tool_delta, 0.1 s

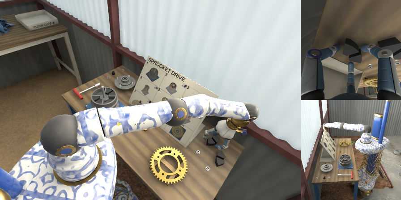R 371 735 456, -22 97 9, -56 -5 -83, 61, tips 0 -39 147, 33 19 146, -33 20 147. Base. Camera 756, 5 72 69, 100 -7 0

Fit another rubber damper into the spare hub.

R500500496500500500502t500500500i502501500m499500500 B500500500
